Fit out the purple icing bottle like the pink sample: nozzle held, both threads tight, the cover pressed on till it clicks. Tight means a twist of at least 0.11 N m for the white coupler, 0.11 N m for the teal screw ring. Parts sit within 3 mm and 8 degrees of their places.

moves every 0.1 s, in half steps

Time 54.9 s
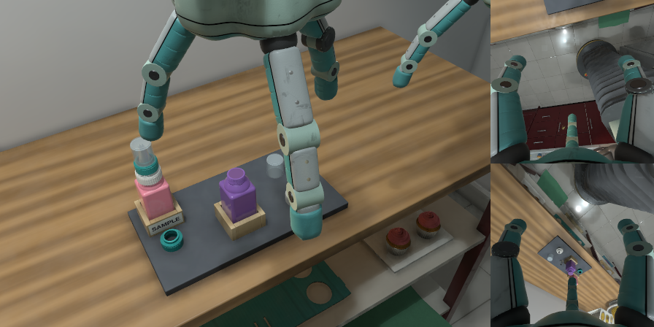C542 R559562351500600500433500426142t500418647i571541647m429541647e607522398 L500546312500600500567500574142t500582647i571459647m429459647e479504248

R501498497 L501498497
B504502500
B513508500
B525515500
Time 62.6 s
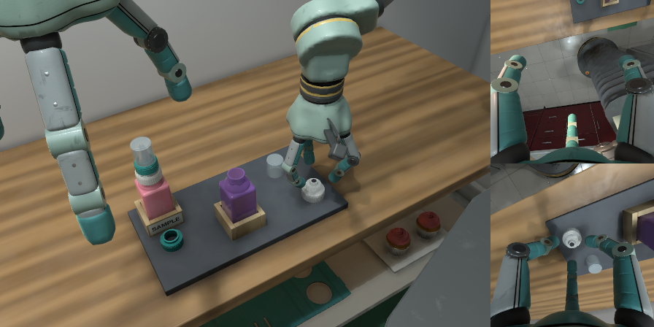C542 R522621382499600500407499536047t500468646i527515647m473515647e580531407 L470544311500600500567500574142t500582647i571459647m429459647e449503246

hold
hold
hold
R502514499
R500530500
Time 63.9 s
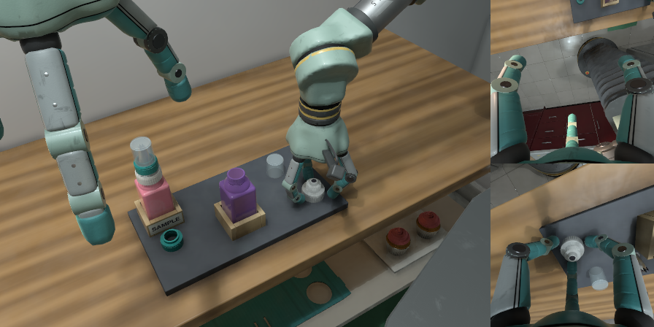C542 R522630382500600500406500535047t500468646i527515647m473515647e578537407 L470544311500600500567500574142t500582647i571459647m429459647e449503246

hold
R501498497t500504500i496498500m504498500
Rt500508500i493497500m507497500
Rt500505499i492496498m508496498
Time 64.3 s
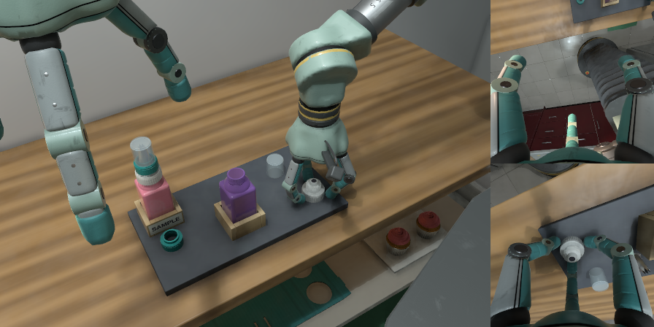C542 R522631382500600500406500535040t500472646i524514647m476514647e578538407 L470544311500600500567500574142t500582647i571459647m429459647e449503246

Rt500502500i498499500m502499500
Rt500503499i496498499m504498499
Rt500512496i486492494m514492494
Rt500520492i476486487m523487487
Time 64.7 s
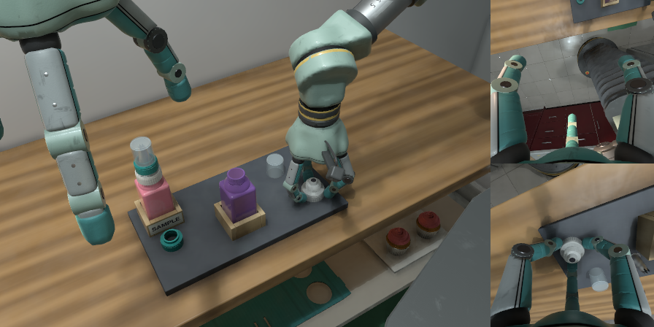C542 R522631382500600500406500535034t500475646i522513646m479512646e578538407 L470544311500600500567500574142t500582647i571459647m429459647e449503246

Rt500521490i474485484m526485484
Rm525485485
Ri475486485
hold
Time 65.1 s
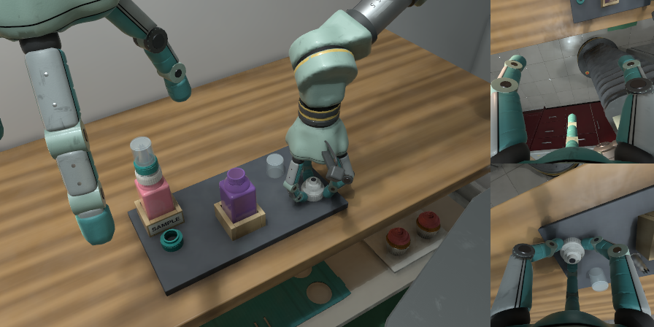C542 R522631382500600500406500535031t500476646i521512646m480512645e578538407 L470544311500600500567500574142t500582647i571459647m429459647e449503246

hold
R492482494
R479464488
R452426476
R428392467
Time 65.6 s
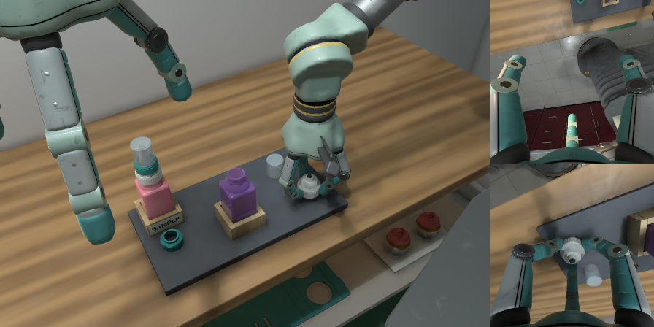C542 R519626381500600500406500535031t500476646i521512646m480512645e576535406 L470544311500600500567500574142t500582647i571459647m429459647e449503246

R403360456
R391346450
R390354448
R397376450
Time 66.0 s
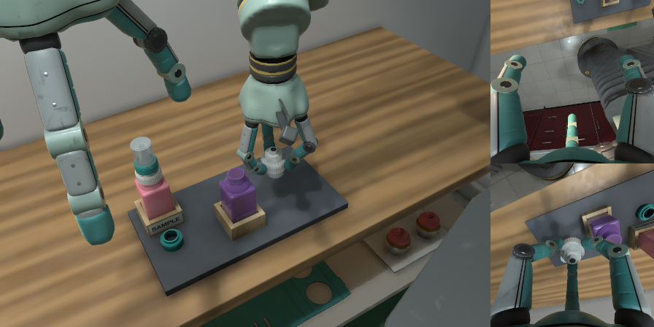C542 R503605374500600501406500535031t500476646i521512646m480512645e565522399 L470544311500600500567500574142t500582647i571459647m429459647e449503246

R419414459
R444448470
R469474483
hold
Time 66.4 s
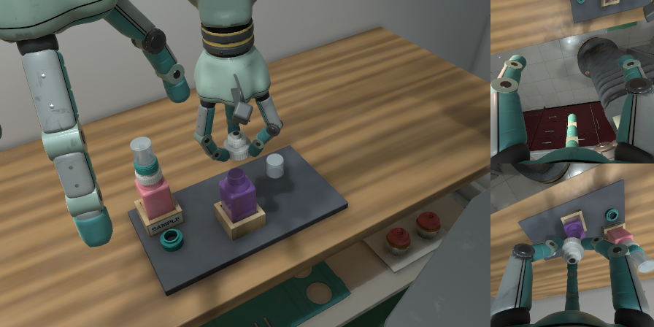C542 R492594368500600500406500535031t500476646i521512646m480512645e556517392 L470544311500600500567500574142t500582647i571459647m429459647e449503246

hold
hold
hold
hold
R502516499
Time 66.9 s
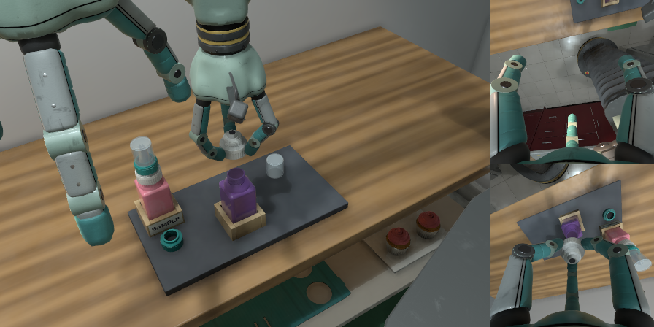C542 R491593368500600500406500535031t500476646i521512646m480512645e555516392 L470544311500600500567500574142t500582647i571459647m429459647e449503246

R503534501
R503548501
R503550501
R502542499
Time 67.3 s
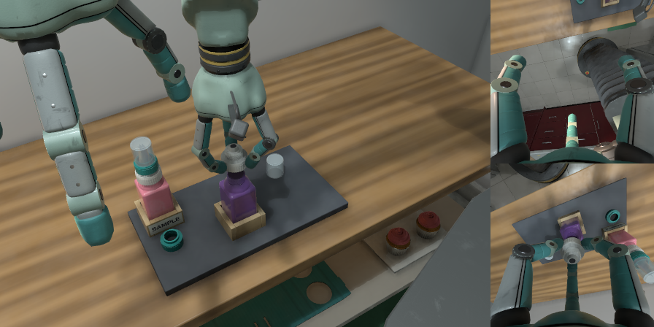C542 R491601369500600500406500535031t500476646i521512646m480512645e554520392 L470544311500600500567500574142t500582647i571459647m429459647e449503246

R502532499
R504522499
R504516499
R504514499
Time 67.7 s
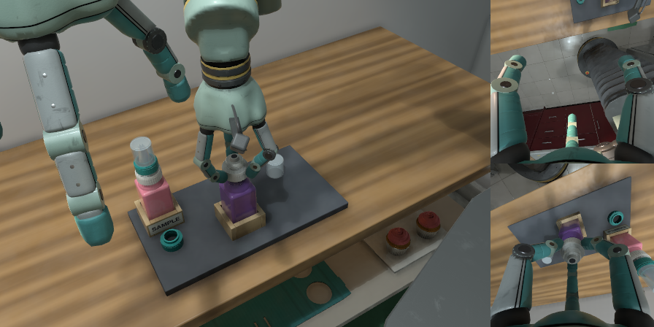C542 R491605368500600500406500535031t500476646i521512646m480512645e553523393 L470544311500600500567500574142t500582647i571459647m429459647e449503246

R504514499
R502510499
hold
hold
R502502499500522500500
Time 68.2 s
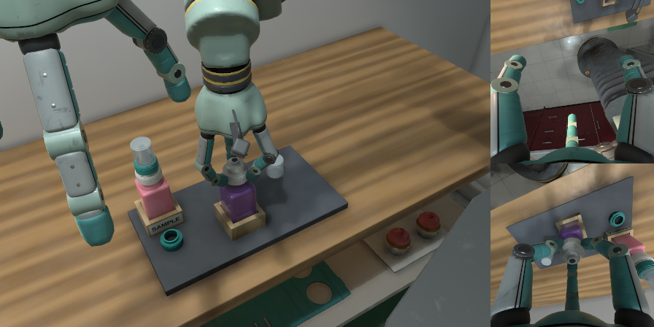C542 R491606368500600500406500535031t500476646i521512646m480512645e553524393 L470544311500600500567500574142t500582647i571459647m429459647e449503246

R502502499500548500500
R502502499500588500500i474487486m524485487
R502502499500620500500
R504502499500644500500
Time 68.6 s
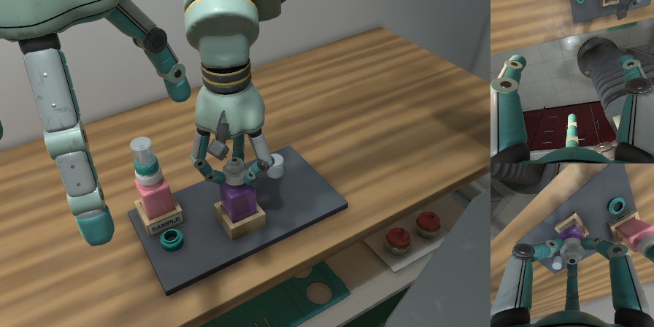C542 R491606368500600500425500566031t500476645i520512646m479512646e553525393 L470544311500600500567500574142t500582647i571459647m429459647e449503246

R504502501500658500500
R504502501500662500500
R504502501500664500500
R504502499500664500500
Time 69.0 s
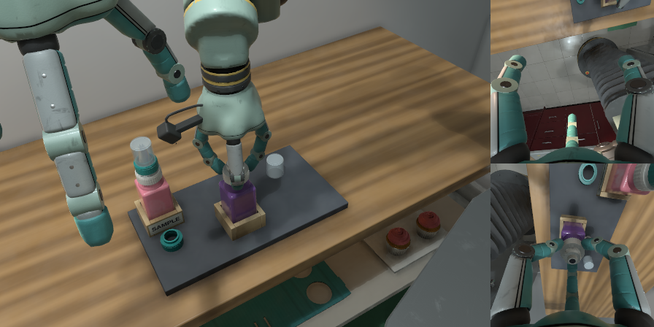C542 R491606368500600500500500600031t500477645i520512646m479512646e553528394 L470544311500600500567500574142t500582647i571459647m429459647e449503246

R504502499500666500500
R504502499500666500500
R504502499498666501500
R504502499500664500500
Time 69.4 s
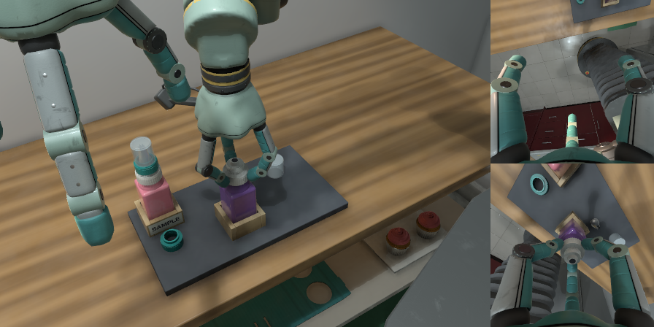C542 R491606368500600500577500563031t500477645i520512646m479512646e554531395 L470544311500600500567500574142t500582647i571459647m429459647e449503246

R504502499500664500500
R504502499500664500500
R504502499500666500500
R504502499500666500500
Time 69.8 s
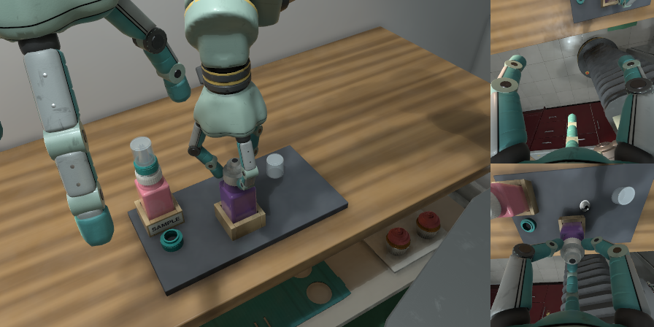C542 R491606368500600500600500492031t500477645i520512646m479512646e555535396 L470544311500600500567500574142t500582647i571459647m429459647e449503246

R504502499500664500500
R502502499500664500500
R502502499498664501500
R502502499500664500500
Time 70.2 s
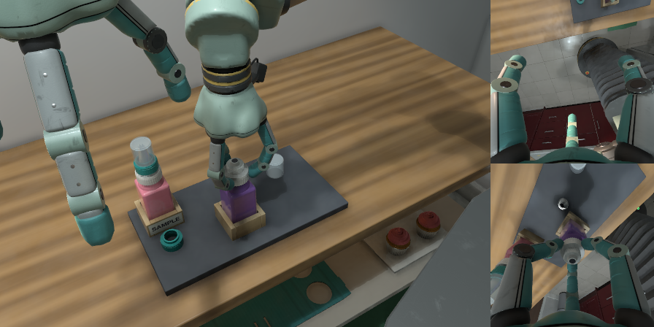C542 R491607368500600500548500412031t500477645i520512646m479512646e555539396 L470544311500600500567500574142t500582647i571459647m429459647e449503246

R502502499500664500500
R502502499500666500500
R502502499500666500500
R502502499500664500500
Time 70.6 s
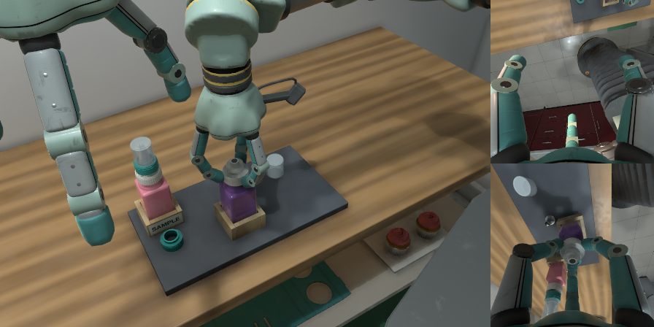C542 R491607368499600500463500407031t500477645i520512646m479512646e555544397 L470544311500600500567500574142t500582647i571459647m429459647e449503246

R504502499500660500500e499550496
R502502499500638500500
R503502501500608500500t500515494i481489490m519488490
R503502501500568500500t500505498i493496497m507496497 L502498499
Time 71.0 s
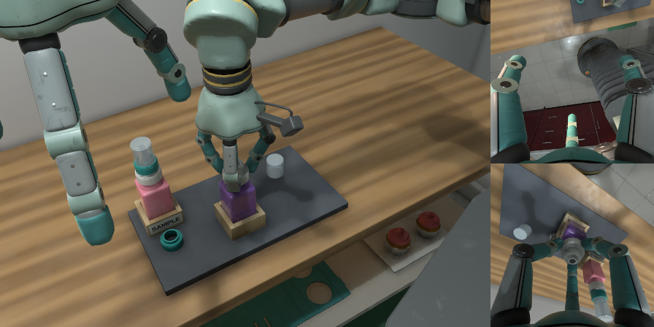C542 R491607368500600501409500459032t500476645i521512646m479512646e555551396 L470544311500600500567500574142t500582647i571459647m429459647e449503246

Rt500499500i500501500m499500500
R502502499500516500500t500498500i501501500m498501500
Rt500497500i502502500m497501500
hold
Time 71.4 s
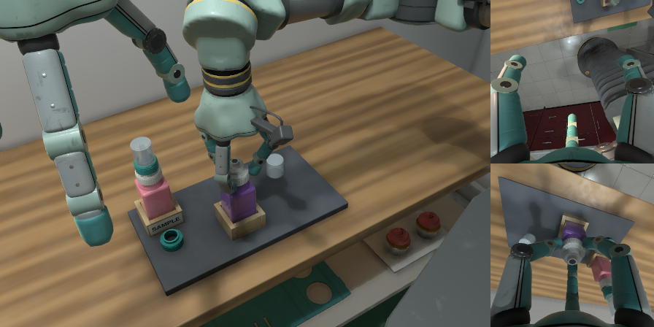C542 R491607368500600501404500473036t500474646i523513646m478513646e555552396 L470544311500600500567500574142t500582647i571459647m429459647e449503246

Rt500498500m498501500
R504496499i501501500m498501500
R504496499500496500500t500498500i502501500m498501500
R504496499500470500500t500498501
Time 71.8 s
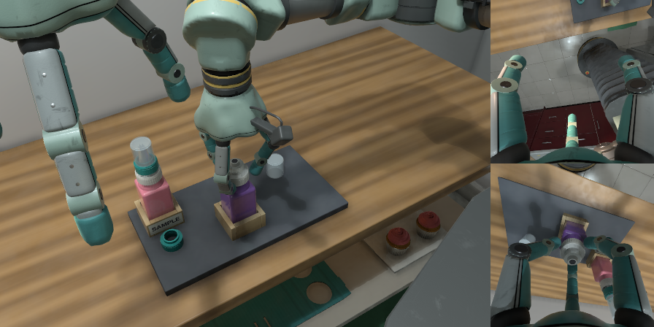C542 R491607368500600500404500472042t500471646i525515646m475515646e555552396 L470544311500600500567500574142t500582647i571459647m429459647e449503246

R502496499500438500500m498501501
R502496499500398500500i501500501
R502494499500370500500
R502494499500350500500
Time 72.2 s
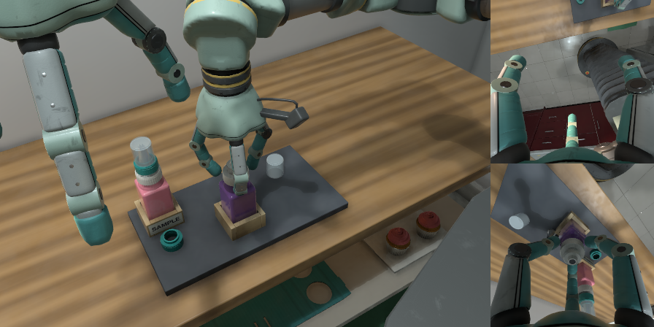C542 R491607368500600500431500427045t500470647i526515647m473516647e555549396 L470544311500600500567500574142t500582647i571459647m429459647e449503246

R502494499500342500500
R504496499500338500500
R504496499500338500500
R504494499500338500500
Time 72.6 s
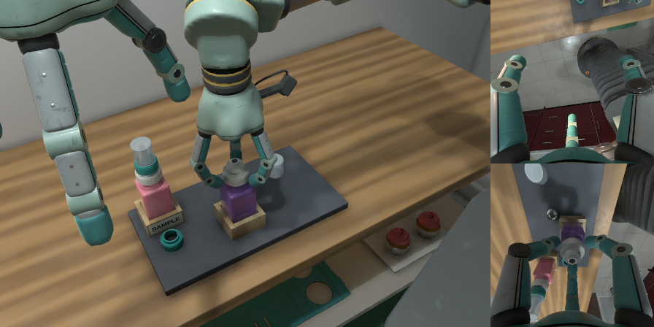C542 R491607368500600500511500401045t500470647i526515647m473516647e555542397 L470544311500600500567500574142t500582647i571459647m429459647e449503246

R502494499500338500500
R502494499500338500500
R502496499500338500500
R502498499500338500500
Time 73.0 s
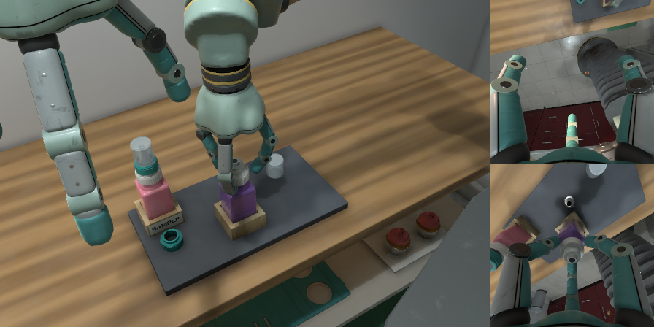C542 R491606368500600500583500445045t500470647i526515647m473516647e555537396 L470544311500600500567500574142t500582647i571459647m429459647e449503246

R502498499500336500500
R504498499500336500500
R504496499500336500500
R504498499498338501500
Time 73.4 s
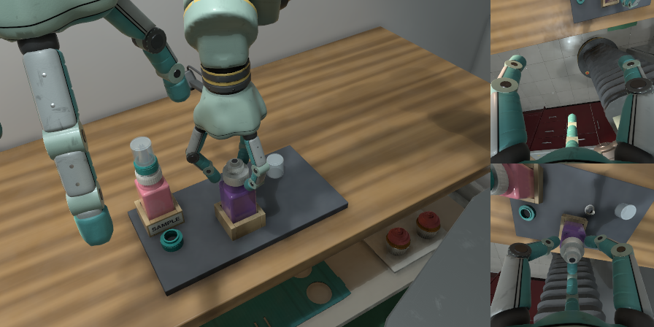C542 R491606368500600500598500519045t500470647i526515647m473516647e554532395 L470544311500600500567500574142t500582647i571459647m429459647e449503246

R503496501498338501500
R503498501498338501500
R502498499501338502500
R502498499501336502500
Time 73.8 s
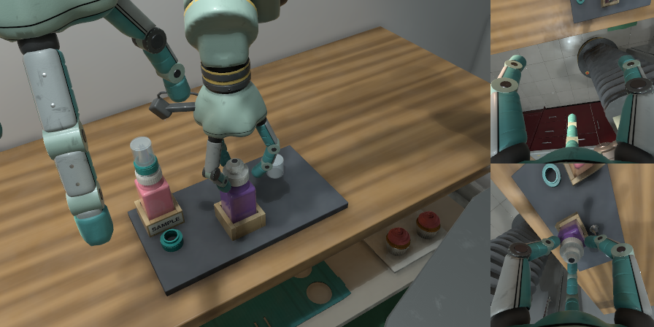C542 R491606368500600500539500592045t500470647i526515647m473516647e554529394 L470544311500600500567500574142t500582647i571459647m429459647e449503246

R504498499501336502500
R504496499500336500500
R504496499500340500500t500505500i496498500m504498500
R502496499500356500500i495497500m505497500
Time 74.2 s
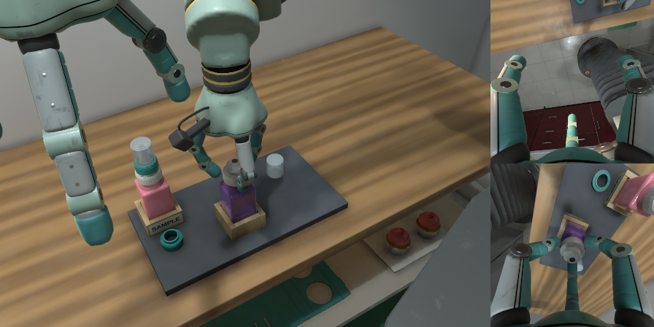C542 R491606368500600500454500589041t500472647i525514647m475515647e553526393 L470544311500600500567500574142t500582647i571459647m429459647e449503246

R502498499500380500500t500505500i495497500
R502498499500418500500t500505500i495497500m505497500
Rt500502499i498499499m502499499
Rt500509496i489493495m512494495
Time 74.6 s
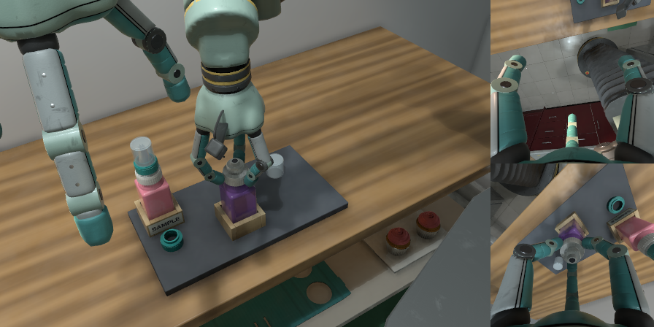C542 R491606368500600500420500561035t500475647i522513647m478513647e553524393 L470544311500600500567500574142t500582647i571459647m429459647e449503246

Rt500517492i479487488m521488488
Rt500522489i473484483m527485483
Rt500521490i474484484m526485484
R502494499500504500500i475485485
R502494499500530500500m525486485
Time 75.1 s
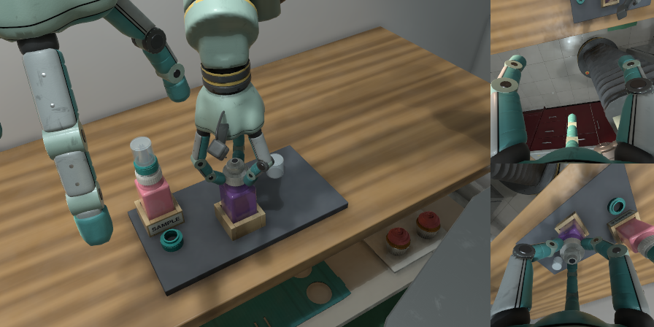C542 R491607368500600500420500560031t500476646i520512646m479512646e553524393 L470544311500600500567500574142t500582647i571459647m429459647e449503246

R502496499500562500500
R504498499500600500500
R504498499500630500500
R504498499500648500500e502524506
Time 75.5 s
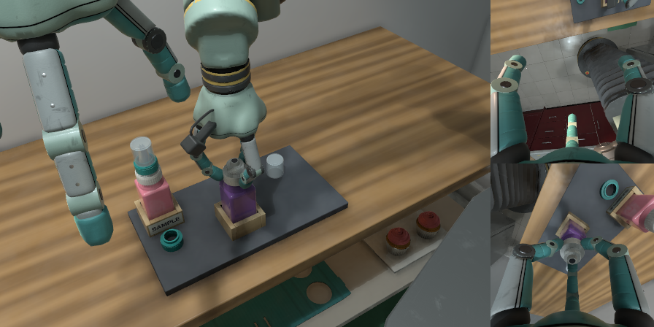C542 R491607368500600499453501588031t500476646i521512646m480512646e553525393 L470544311500600500567500574142t500582647i571459647m429459647e449503246

R502498499500658500500
R502498499500662500500
R502496499502664499500
R504496499502664499500
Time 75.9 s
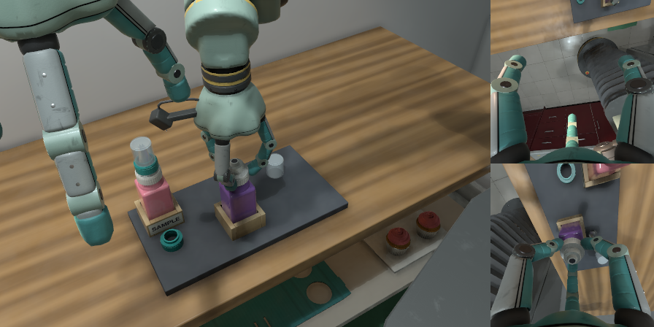C542 R491607368500600499536501593031t500476646i521512646m480512646e554529394 L470544311500600500567500574142t500582647i571459647m429459647e449503246

R504496499502662499500
R504496499500662500500m524484486
R504496499500662500500
R504496499500664500500
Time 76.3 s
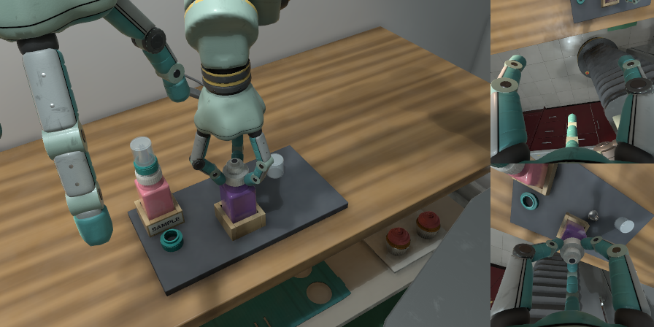C542 R491607368500600500595500532031t500476646i521512646m480512646e554532395 L470544311500600500567500574142t500582647i571459647m429459647e449503246

R504498499500664500500
R502498499500664500500
R502498499500664500500e501536504
R502498499500664500500
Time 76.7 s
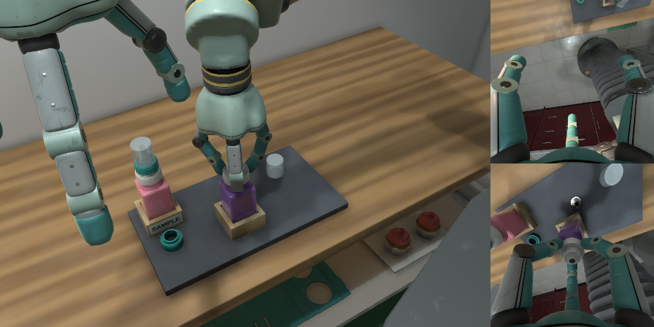C542 R491607368500600500585500447031t500476646i521512646m480512646e555536396 L470544311500600500567500574142t500582647i571459647m429459647e450503246

R502496499500662500500
R502496499500662500500
R502496499500662500500
R504498499500664500500
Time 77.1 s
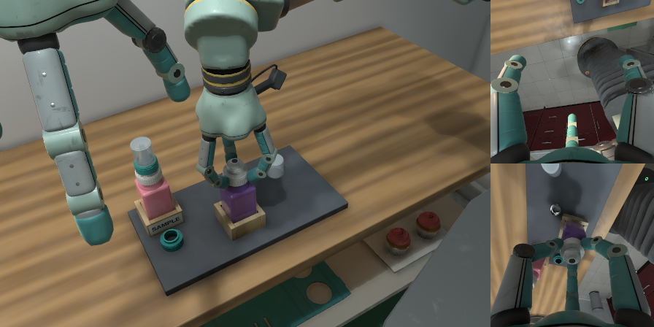C542 R491607368500600500514500401031t500476646i521512646m480512646e555541396 L470544311500600500567500574142t500582647i571459647m429459647e450503246

R504496499500664500500
R504496499500664500500
R502496499500660500500
R502498499500644500500
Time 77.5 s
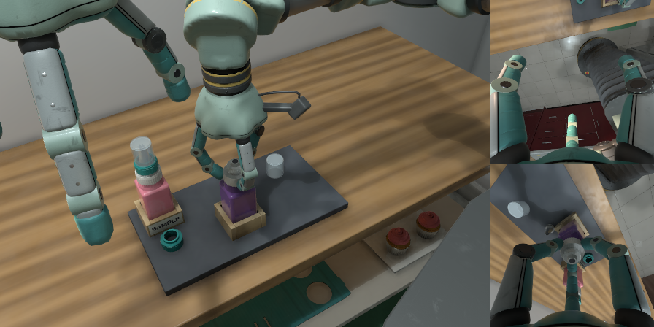C542 R491607368500600500433500426031t500476646i521512646m480512646e555547397 L470544311500600500567500574142t500582647i571459647m429459647e450503246

R502498499500620500500t500516493i480489489m519488490
R502498499500580500500t500506498i493496497m507496497
R502496499500544500500t500499500i501500500m499500500
Rt500498500i502501500m498501500
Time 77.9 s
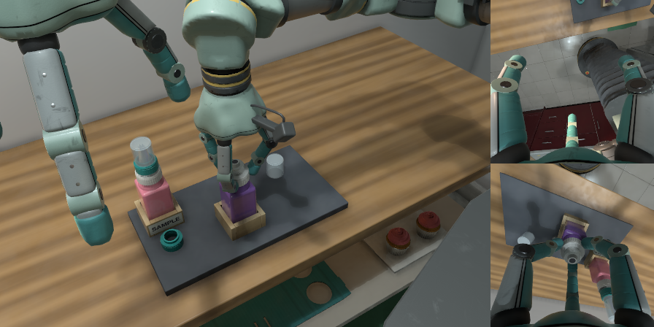C542 R491607368500600500405500470034t500475646i522512646m479513646e555550396 L470544311500600500567500574142t500582647i571459647m429459647e450503246

Rt500497500i502501500m497501500
Rt500497500i502502500m497501500
Rt500497500
Ri502502500m498501500
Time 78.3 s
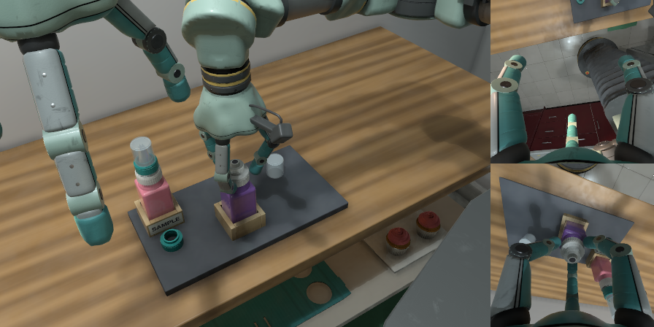C542 R491607368500600500404500473042t500471646i525514647m475514646e555550396 L470544311500600500567500574142t500582647i571459647m429459647e450503246

hold
Rt500499500m498501500
R504498499500494500500
R504498499500464500500t500499500
R504498499501426502500
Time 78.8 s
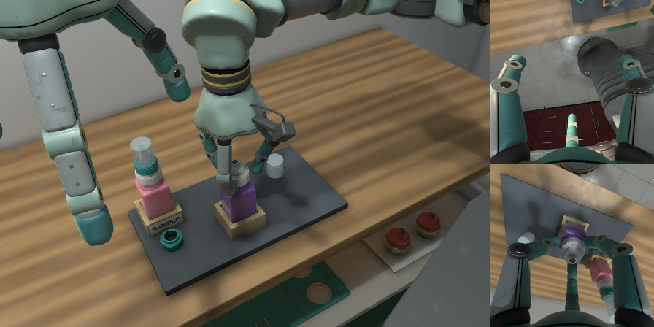C542 R491607368501600500407500464044t500470646i526515647m474515646e555550396 L470544311500600500567500574142t500582647i571459647m429459647e450503246

R502498499501388502500
R502498499500362500500
R502496499500348500500
R502496499500342500500
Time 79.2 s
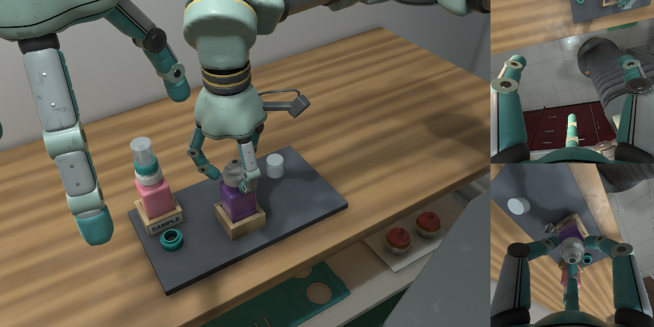C542 R491607368500600500454500411045t500470646i526515647m473515646e555545397 L470544311500600500567500574142t500582647i571459647m429459647e450503246

R502496499500340500500
R504498499500338500500
R504496499500338500500
R504496499500338500500
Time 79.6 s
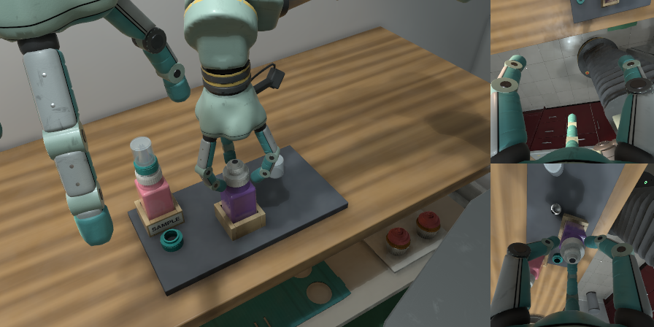C542 R491607368500600500538500408045t500470646i526515647m473515646e555540396 L470544311500600500567500574142t500582647i571459647m429459647e450503246

R502496499500336500500
R502498499498336501500
R502498499498336501500
R502498499500338500500
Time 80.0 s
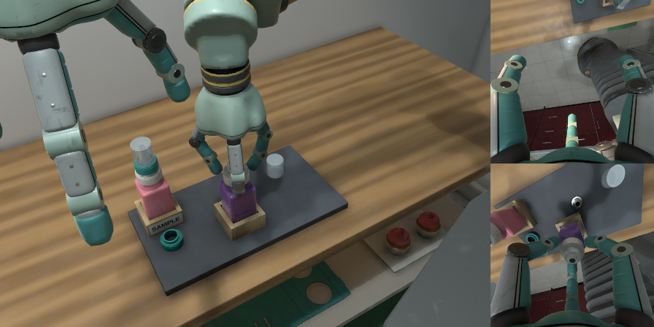C542 R491607368501600500592499461045t500470646i526515647m473515646e554535395 L470544311500600500567500574142t500582647i571459647m429459647e450503246

R502496499501338502500
R504496499501338502500
R504496499500338500500
R504498499500336500500
